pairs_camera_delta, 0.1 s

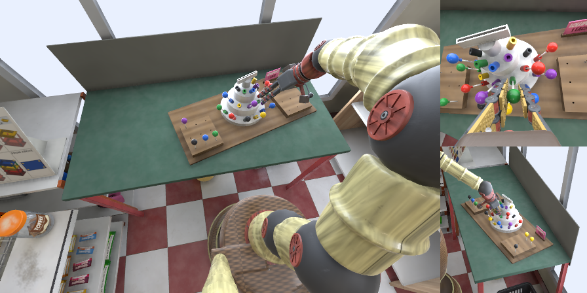R 198 -211 739, -36 13 92, 87 -30 39, 21. Camera 722, 0 -47 -88

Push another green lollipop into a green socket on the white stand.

position x=-4 y=+2 z=+9 rotation rx=+0.0 ry=+0.0 rz=+0.1 grip=-8
